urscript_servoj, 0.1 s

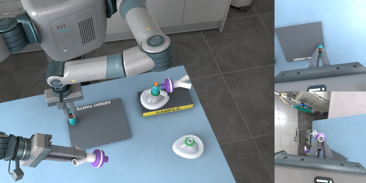R joints 102 65 -95 110 -55 45 -126, 615 -204 213, 28 77 -58, -20 -54 -82, 21. L joints 102 -7 -95 111 98 -80 -77, 366 -159 69, 0 -1 -100, -24 -97 1, 12. Torso joints 674. Camera 1058 -241 1145, -50 28 -82, 49 87 0
servoj([1.7771, 1.1329, -1.6587, 1.9179, -0.9519, 0.7904, -2.2046]) # right
rq_move(214) # right
servoj([1.7790, -0.1191, -1.6557, 1.9440, 1.7155, -1.3893, -1.3416]) # left
rq_move(232) # left
set_torso([0.674])

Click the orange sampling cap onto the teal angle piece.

servoj([1.7765, 1.1332, -1.6584, 1.9179, -0.9512, 0.7899, -2.2055]) # right
rq_move(255) # right
servoj([1.7729, -0.1220, -1.6615, 1.9414, 1.7090, -1.3870, -1.3414]) # left
rq_move(152) # left
